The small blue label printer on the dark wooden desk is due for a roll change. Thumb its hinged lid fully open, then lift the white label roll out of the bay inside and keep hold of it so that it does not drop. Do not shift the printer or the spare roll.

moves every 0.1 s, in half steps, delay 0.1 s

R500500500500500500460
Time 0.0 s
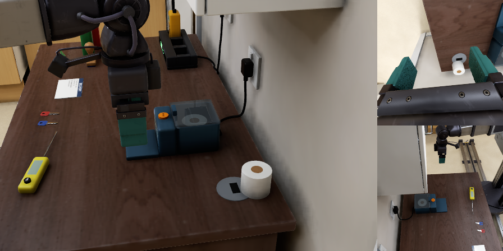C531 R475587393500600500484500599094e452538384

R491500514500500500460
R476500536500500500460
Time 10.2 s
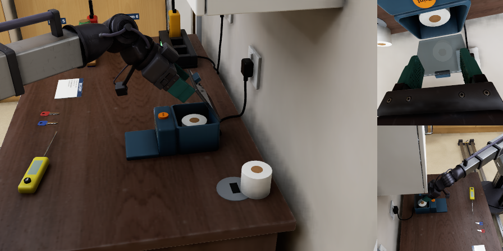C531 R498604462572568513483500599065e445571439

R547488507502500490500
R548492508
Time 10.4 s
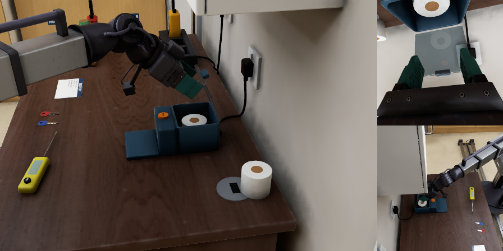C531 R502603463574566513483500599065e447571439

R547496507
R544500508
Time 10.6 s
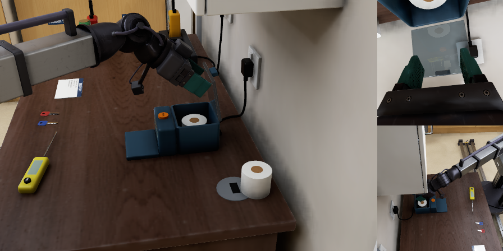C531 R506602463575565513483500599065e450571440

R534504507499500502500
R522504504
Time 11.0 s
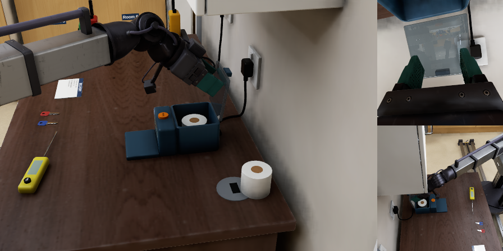C531 R512603465574566513483500599065e457571442

R490520498498500516500
R479536498495500530500
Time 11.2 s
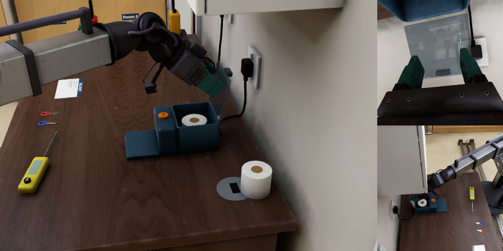C531 R512603464573567513483500599065e457571442

R474544496493500540500
R472546496492500544500
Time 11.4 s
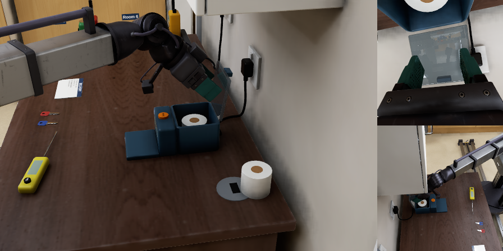C531 R510607464566575511483500599065e458571442

R472542496492500544500
R474538496492500542500
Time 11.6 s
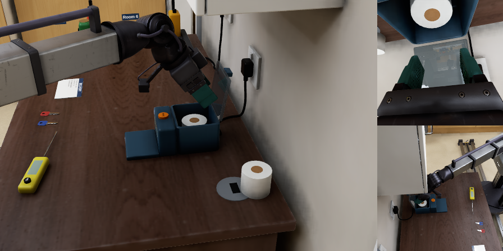C531 R507611464554584509483500599065e461570443

R476534495494500543500
R476530495494500545500
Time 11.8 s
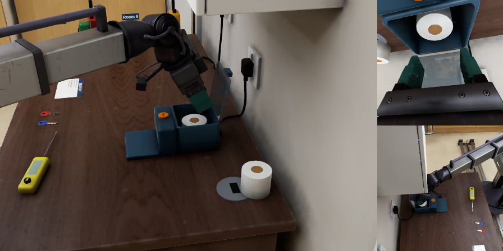C531 R505615463543590507483500599065e464571443

R478524496492500544500
R480518497492500544500
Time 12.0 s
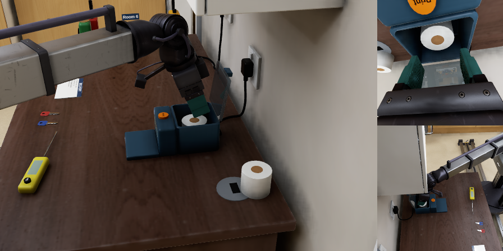C531 R502618463526596505483500599065e470571445

R482512497492500544500
R484508496493500540500
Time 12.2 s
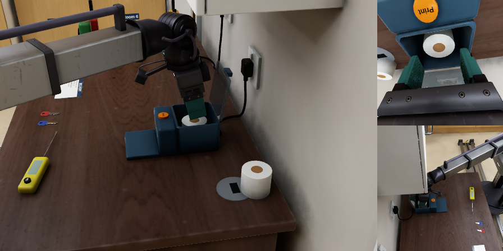C531 R500619463516599503483500599065e472571445

R490502498496500528500
hold
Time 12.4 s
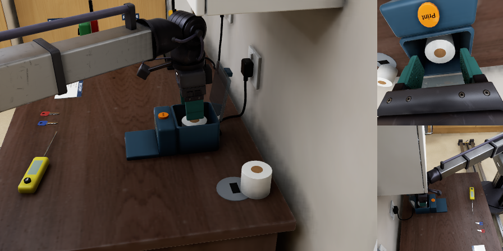C531 R499619462503600501483500599065e477571446

R500500500
hold
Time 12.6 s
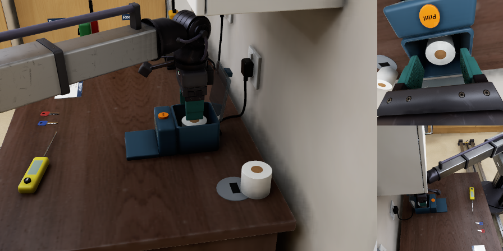C531 R499619462500600500483500599065e479571447

hold
R500504500
R500518500e500518500
R500536500e500536500
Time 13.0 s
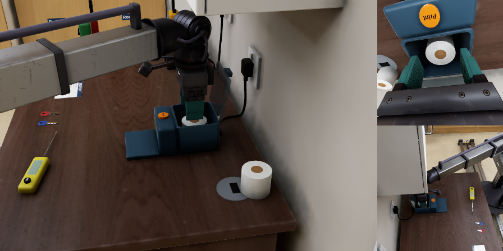C531 R499620462500600500483500599065e479571447

R500550500e500548500
R500552500e500552500
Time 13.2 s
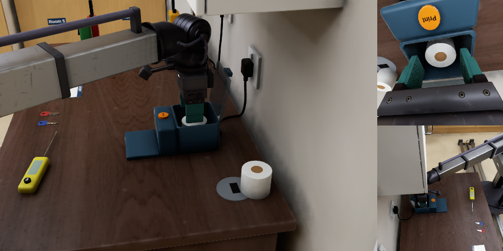C531 R499622462500600500483500599065e479574447

R500544500e500544500
R500528500e500528500
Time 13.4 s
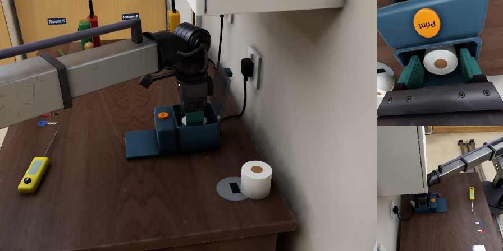C531 R499627462500600500483500599065e479579447

hold
hold
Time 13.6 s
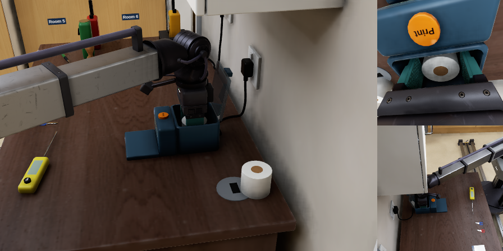C531 R499631462500600500483500599065e479582447

hold
hold
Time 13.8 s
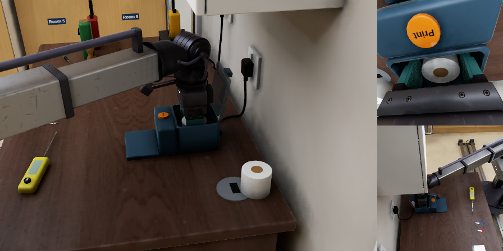C531 R499631462500600500483500599065e479582447

R500500500500500500490
hold
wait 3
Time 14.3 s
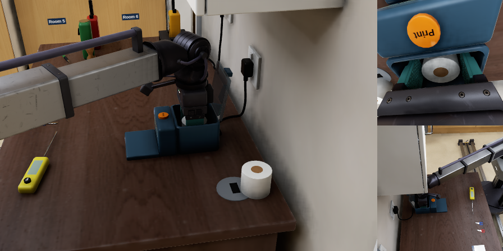C531 R499631462500600500483500599065e479582447

hold
hold
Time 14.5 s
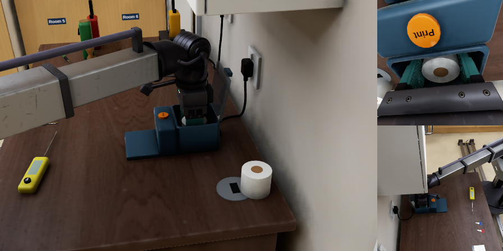C531 R499631462500600500483500599059e479582447

R500500500500500500494
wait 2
R500498500
R500488500e500488500
R500474500e500474500
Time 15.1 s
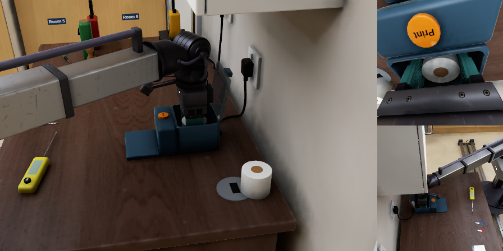C531 R499631462500600500483500599059e479582447

R500456500e500460500
R500442500e500452500
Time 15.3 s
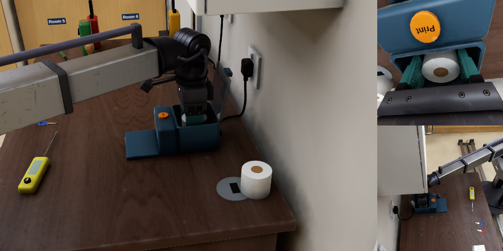C531 R499628462500600500483500599059e479580447

R500432500e500448500
R500434500e500448500
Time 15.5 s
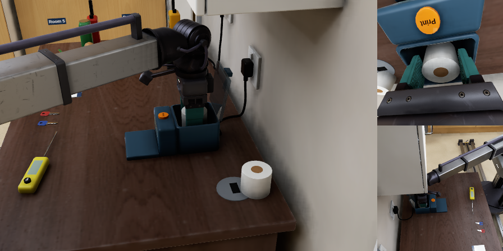C531 R499622462500600500483500599059e479573447

R500436500e500448500
R500436500e500450500
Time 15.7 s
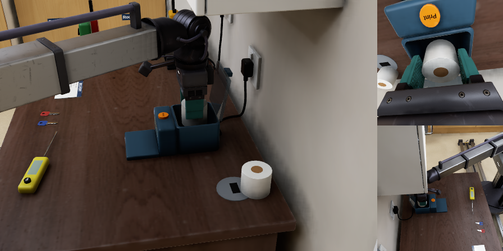C531 R499617462500600500483500599059e479568447

R500434500e500450500
R500436500e500448500
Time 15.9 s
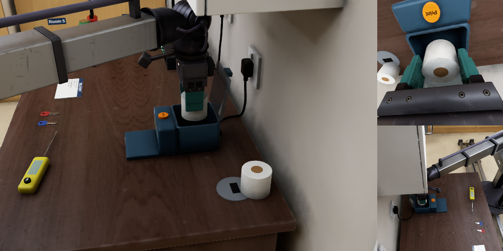C531 R499612462500600500483500599059e479563447

R500446500e500450500
R500464500e500464500
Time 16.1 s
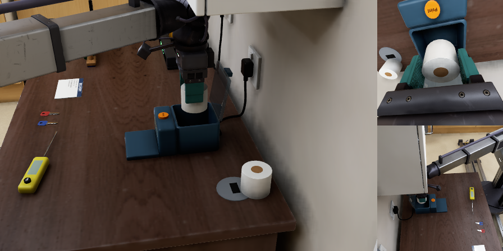C531 R499608462500600500483500599059e479560447

R500482500
hold
